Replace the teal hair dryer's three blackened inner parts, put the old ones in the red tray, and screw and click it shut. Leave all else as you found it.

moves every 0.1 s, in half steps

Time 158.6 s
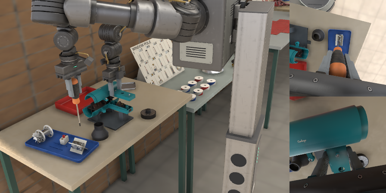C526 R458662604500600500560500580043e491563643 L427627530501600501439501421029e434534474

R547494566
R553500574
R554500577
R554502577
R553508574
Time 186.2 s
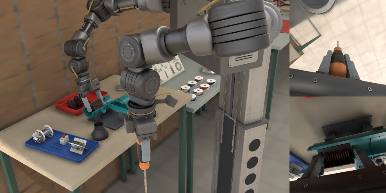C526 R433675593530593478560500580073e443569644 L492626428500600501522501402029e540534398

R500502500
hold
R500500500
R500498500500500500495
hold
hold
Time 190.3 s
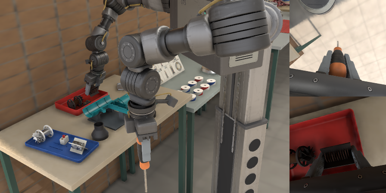C526 R419680648468592524560500580061e460568668 L492626429500600501522501402029e540534398

R498544499e491536481
R500534500
R500518500
R500506500
hold
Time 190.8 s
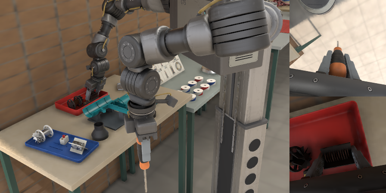C526 R419688647467591525560500580061e458573665 L492626429500600501522501402029e540534398

hold
hold
R502504501500500500512
hold
hold
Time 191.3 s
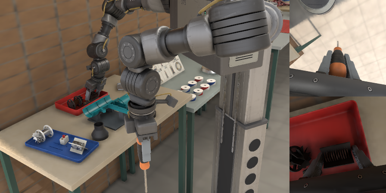C526 R419688647467591525560500580073e458573665 L492627428500600501522501402029e540534398

hold
hold
hold
hold
hold
R500490500
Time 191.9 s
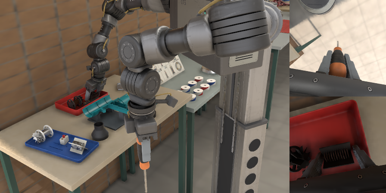C526 R419688647467591525560500580073e458573665 L492627428500600501522501402029e540534398

R498480499
R501466498
R501454496500498500500
R500450479499490498500
R500452458499482496500
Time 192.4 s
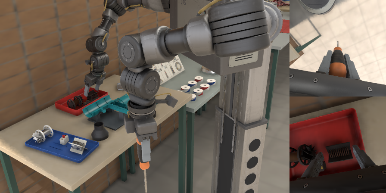C526 R419678645467591523558500582073e461568669 L492627429500600501522501402029e540534398

R501462432498472493500
R502472409496464493500
R502480394496456493500
R504486387497452491500e461496457
R504488382496450493500
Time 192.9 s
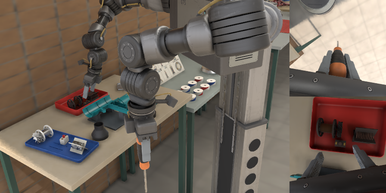C526 R419671621467594509525500597073e454566662 L492627429500600501522501402029e540534398

R503488384497450497500
R504492382495450496500
R504494382494450498500
R504496382494450500500e466506440
R504498382493450502500e468508438
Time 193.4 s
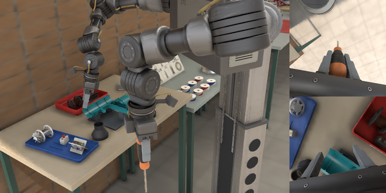C526 R420669589470595490479503598073e444568648 L492626429500600501522501402029e540534398

R504500382494450505500e470510441
R503502384494450507500e474514438
R503506384493450508500e477516437
R505508385493452510500e479518436
R506510383493452510500e482520434
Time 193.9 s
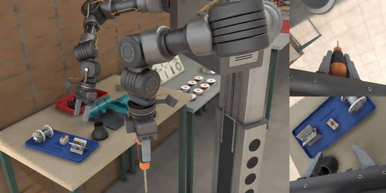C526 R421670560472592473440505580073e437572630 L492627428500600501522501402029e540534398

R504508387492452512500e486520433
R503508397492458512500e489518438
R503508411493464510500
R502504438493474508500
R503502463496484507500
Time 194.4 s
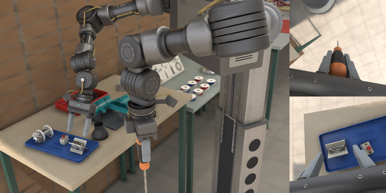C526 R421672532477587457413501549073e435576614 L492627428500600501522501402029e540534398

R501500484
hold
hold
hold
R500512500500500500496
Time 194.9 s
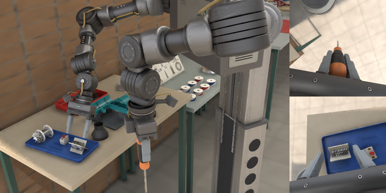C526 R421673529476587456412500547073e434577613 L492627428500600501522501402029e540534398

R499526498
R497544495
R497554497
R498552499
R500540500
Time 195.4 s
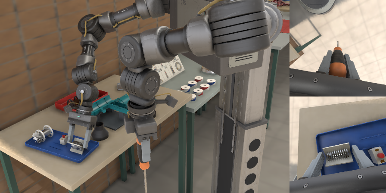C526 R421684528477587456412500547069e436585610 L492627428500600501522501402029e540534398

R502526501
R500512500
R500504500
hold
hold
R500500500500500500495
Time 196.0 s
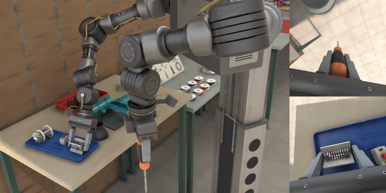C526 R421687528477587456412500547069e437587609 L492627428500600501522501402029e540534398

hold
R500500500500500500495
R500500500500500500495
hold
R502500501500500500495
hold
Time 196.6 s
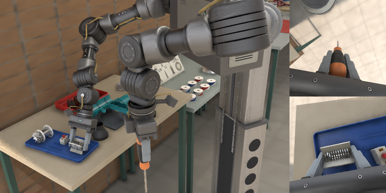C526 R421688528477587456412500547061e437587609 L492627428500600501522501402029e540534398

hold
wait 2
R501492504500498500500
R501482511504494501500
R504470528511486505500
R509460547520476510500e485446514
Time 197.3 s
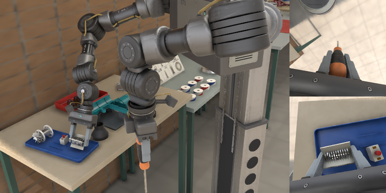C526 R421684531477588458409497542061e436584611 L492627428500600501522501402029e540534398

R511448568529464515500e482426518
R515444584535454517500e484418525
R517446597539448516500e491428531
R517450605544442515500e497444537
R518460608545438511500e503462540
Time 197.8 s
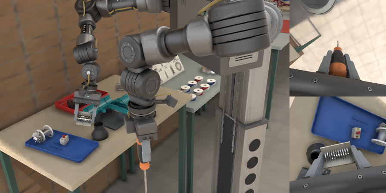C526 R426669557478595480404475489061e433566619 L492627428500600501522501402029e540534398

R519466612547436510500e504468537
R520476616548434506500e506480535
R520484614548434502500e505484531
R519490606545438497500e505492525
R515494590537448494500e508502523
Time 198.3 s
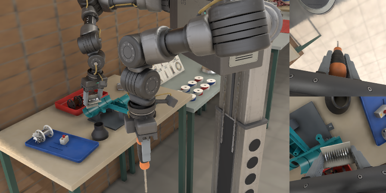C526 R431664583479598505426487434061e435560629 L492627429500600501522501402029e540534398

R512498566528462496500
R506500542518476497500
R503502520509490498500
R502506507
hold
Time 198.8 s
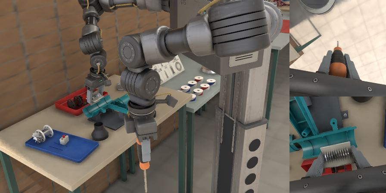C526 R432665594479597516440500420061e436561631 L492627428500600501522501402029e540534398

hold
hold
R500510500
R501524498
R501538498501500502500
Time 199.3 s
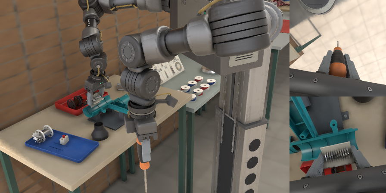C526 R432668594479597516440500420061e436563630 L492627429500600501522501402029e540534398

R500546500
R500538500
R500524500
R500514500
R500508500
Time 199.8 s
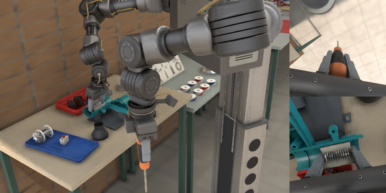C526 R432675594478596517440500420062e436569628 L492626429500600501522501402029e540534398

hold
R501506498
hold
hold
R502506501499500498512
hold
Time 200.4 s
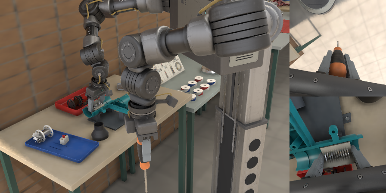C526 R432675594477596517440500420061e436569627 L493627428500600501522501402029e540534398

hold
hold
R500502500
hold
hold
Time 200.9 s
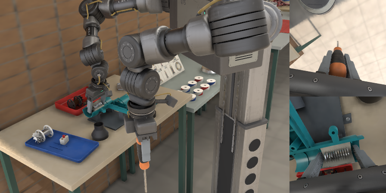C526 R432677594478596517440500420073e436570628 L492627429500600501522501402029e540534398

hold
hold
R500492500500498500495
R500480500
R500464500500500500500
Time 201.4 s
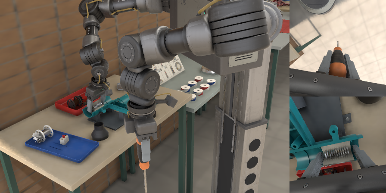C526 R432675593478596516440500420069e436568628 L492627429500600501522501402029e540534398

R500450500
R498440499500502500500
R495436496499506502500
R479448486497516503500
R462466472494530505500e490470476
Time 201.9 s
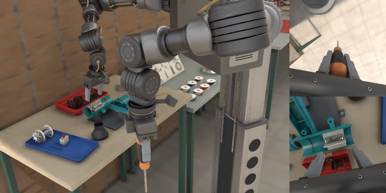C526 R430660592478596516436498423068e436559630 L492626429500600501522501402029e540534398

R442488456491546510500
R427506445488558513500
R417518436485566514500
R413524435485570516500
R412526432482572518500
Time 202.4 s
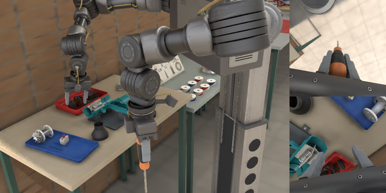C526 R411661577476595518407483468068e432561615 L492627428500600501522501402029e540534398

R412524432482572518500
R412524432482572518500
R411524434482570520500
R420522441484562518500
R434520449485554514500
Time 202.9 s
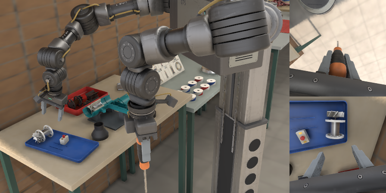C526 R387668560474595519412468535068e433571591 L492627428500600501522501402029e540534398

R453514463490538512500
R469508478493524508500
R486504492
R496500499
R500500500499500502500
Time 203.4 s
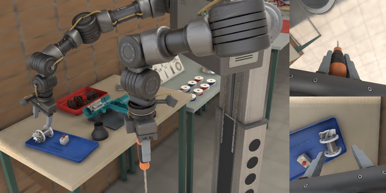C526 R380670554472594519423466554068e436576580 L492627428500600501522501402029e540534398

hold
R500500500
hold
hold
R500510500500500500495
R500526500500498500500
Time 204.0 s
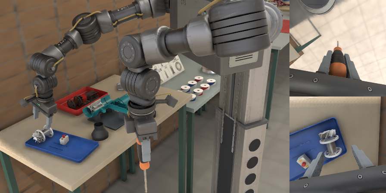C526 R380671554472594519423466554065e436577580 L492627428500600501522501402029e540534398

R501544496
R499554496500498500495
R499552498
R500540500500500500495
R502526501
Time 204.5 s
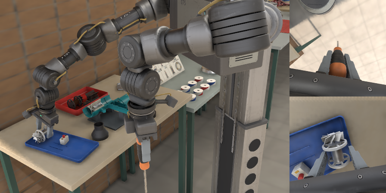C526 R380684554472594519422466553053e442587572 L492627428500600501522501402029e540534398

R500514500500500500497
hold
hold
hold
R499500502500500500460
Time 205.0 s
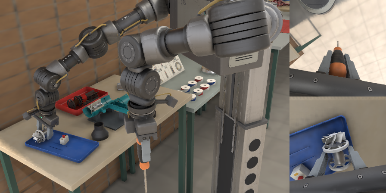C526 R380685554472594519422466553044e443589570 L492627428500600501522501402029e540534398

R501500502500500500460
R502500501500500500464
hold
hold
hold
R502492501499502502500
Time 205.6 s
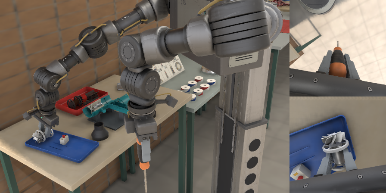C526 R380685554472594519422466553027e443589570 L492627428500600501522501402029e540534398

R505484504498506501500
R514474515493520502500
R528466525487538502500
R545460538480562504500
R557456548475580505500
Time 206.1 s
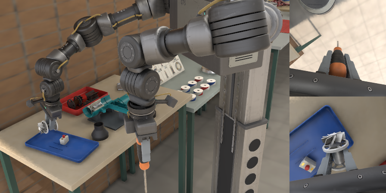C526 R387677560475595518448472580027e436582588 L492627428500600501522501402029e540534398

R565458557471592506500e488486619
R568460560471598506500e493476608
R570460560474602505500e494456592
R572460561474604503500e496442584
R576462562477604501500e502442584
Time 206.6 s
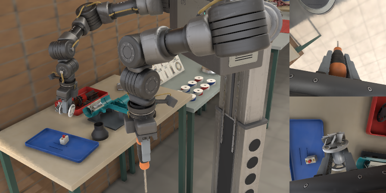C526 R405666575483598512535495593027e434573616 L492627428500600501522501402029e540534398

R576462562477604500500e510452584
R574464561480604498500e516462580
R572468561482604497500e520462579
R572476561483604495500e528474581
R572484559485606495500e534490581
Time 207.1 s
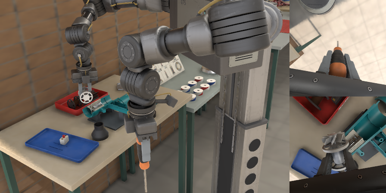C526 R425657591492600505597507524027e439562639 L492626428500600501522501402029e540534398

R572494559487604494500e538498576
R570500558490600493500
R561504549492586493500
R549506539493570494500
R532506526497548495500
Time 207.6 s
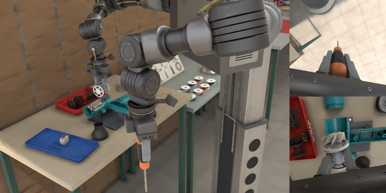C526 R441658604499600500585501447027e450563657 L492626429500600501522501402029e540534398

R517504513499528498500
R507506504499512498500
R502506501
R499504502500500500500
hold
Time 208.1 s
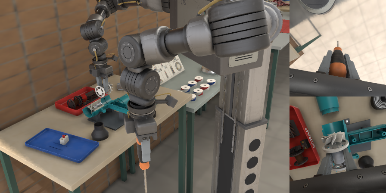C526 R442659605500600500580499440027e452564659 L492627428500600501522501402029e540534398

hold
hold
R502508501
R502522501499500502500
R502540501
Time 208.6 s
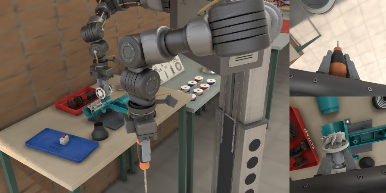C526 R442663605500600499580500440027e452565659 L492627428500600501522501402029e540534398

R502550501498500501500
R501546498
R501536498
R500526500
R502518501
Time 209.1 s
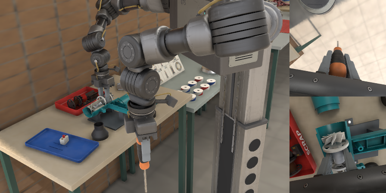C526 R442673605499600498580500440027e452571658 L492627428500600501522501402029e540534398

R502512501
R502508501
hold
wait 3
R500500500500500500510
R500500500500500500508
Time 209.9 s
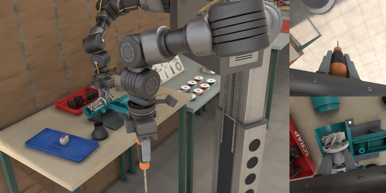C526 R442675605499600499580500440027e452572657 L492627429500600501522501402029e540534398

hold
hold
R500500500
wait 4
R500492500
R500482500
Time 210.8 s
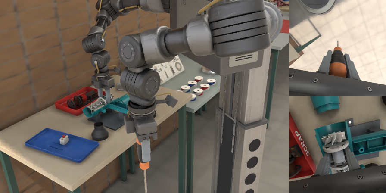C526 R442674605499600499580500440035e452572657 L492627428500600501522501402029e540534398

R500466500e500476508
R500452500500498500500
R495446490500492500500
R487452480500482500500
R475468459500464500500
